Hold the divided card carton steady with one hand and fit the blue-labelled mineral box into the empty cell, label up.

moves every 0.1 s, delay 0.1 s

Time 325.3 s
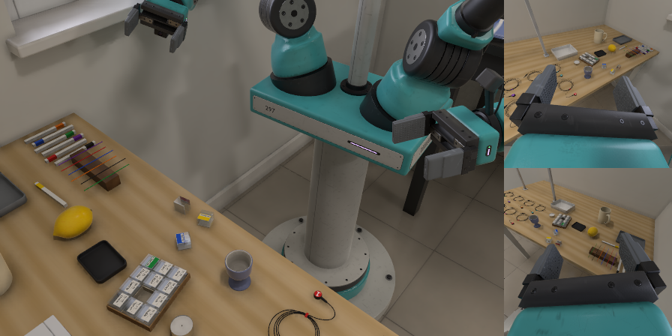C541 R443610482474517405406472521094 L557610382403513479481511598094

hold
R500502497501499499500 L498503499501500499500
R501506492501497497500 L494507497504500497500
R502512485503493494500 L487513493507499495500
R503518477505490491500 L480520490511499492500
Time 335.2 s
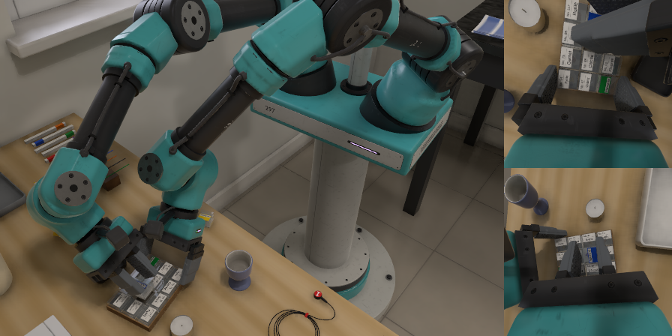C541 R451666363564572472454505411026 L456676376473581448411500545091

R500505500
R500504500
R500503500
R499503500
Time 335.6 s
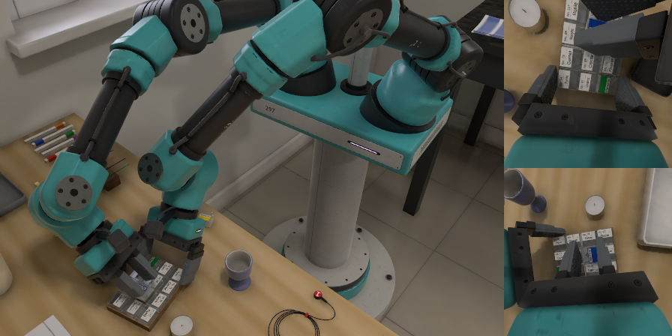C541 R451668363564572472455505411026 L456676376473581448411500545091

R499504499
R499504499500500501500
R500503500500500503500
R501502501499500504500
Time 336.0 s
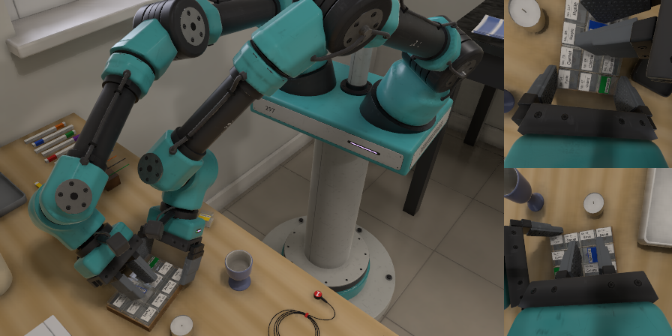C541 R450669363563572472455505411026 L456676376473581448411500545091

R501502501498500505500
R501502501499500504500 L500500500
hold
R500500500500500501500
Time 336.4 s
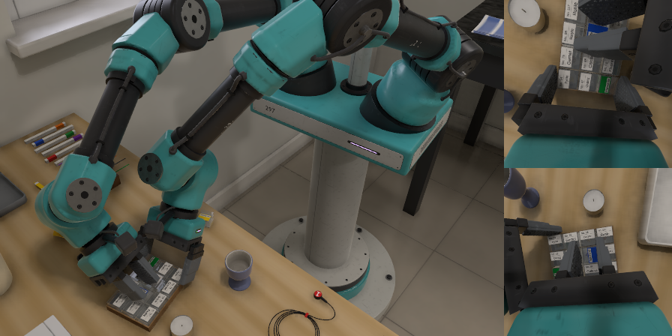C541 R451670363559575471454501411026 L456676376473581448411500545091

hold
hold
R500500500500500500510
R500500500500500500506
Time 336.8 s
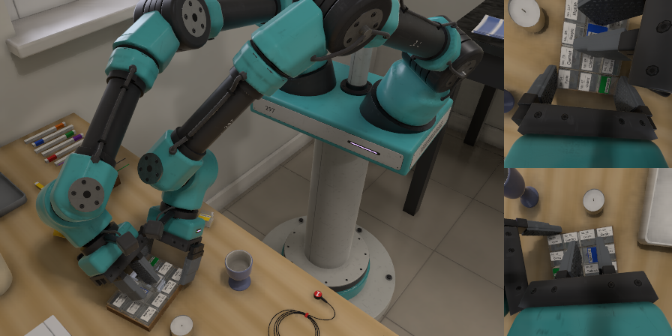C541 R451670363558576470454500411026 L456676376473581448411500545091

hold
hold
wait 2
L500500500500500500510
hold
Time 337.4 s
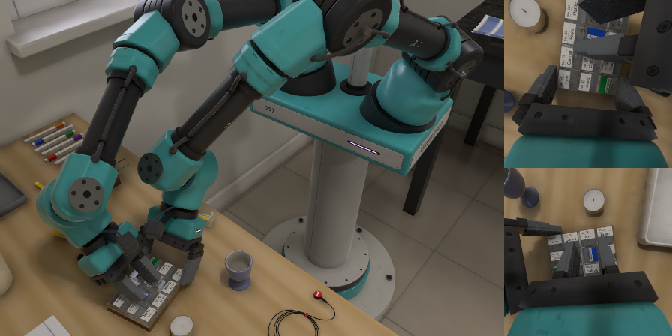C541 R451670363558576470454500411032 L456676376473581448411500545091

R500498500 L500498500
R500493500 L500493500
R500487500 L500486501
R498481501 L501480503
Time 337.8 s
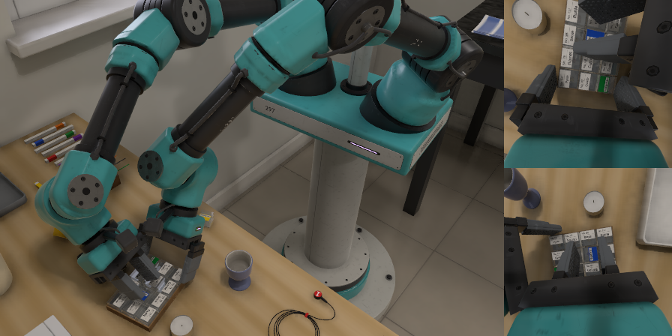C541 R451668363558576470454500411032 L456674376473581448411500545094

R493475504500500500537 L504475507
R484470508 L508471515
R477469511 L511469522
R475470512 L512471525
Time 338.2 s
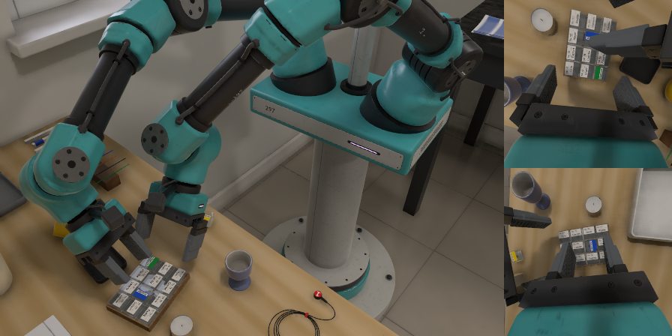C541 R444655366558576470454500411056 L459660383473581447411500546094

R479475511 L511475521
R486483507 L507483515
R492491504 L504491508
R496496502
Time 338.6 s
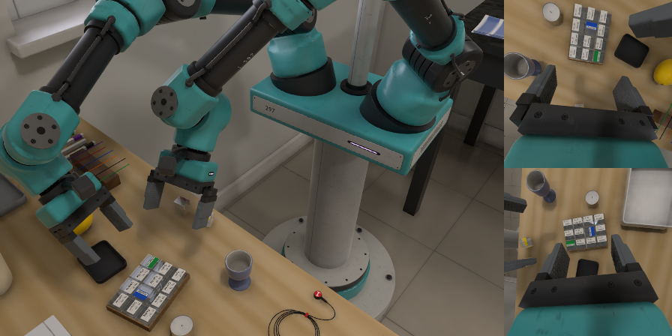C541 R438647370558576471454500411069 L462652389473581447411500545094

L500500501
hold
hold
hold
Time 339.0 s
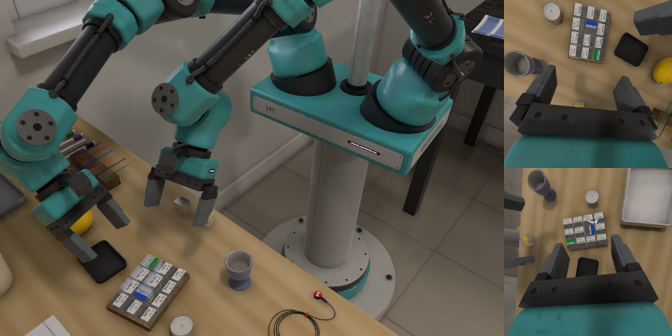C541 R437647370558576471454500411069 L462652390473581448411500545094

hold
hold
hold
hold
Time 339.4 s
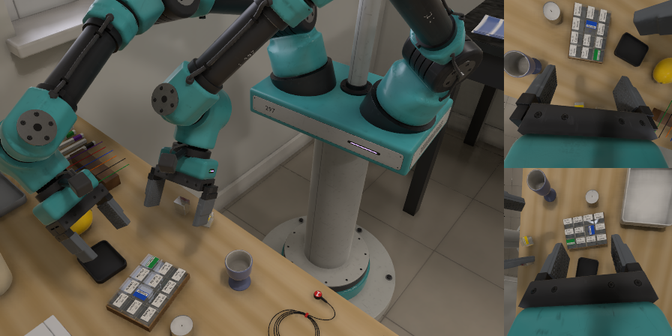C541 R437647370558576471454500411069 L462652390473581448411500545094

done
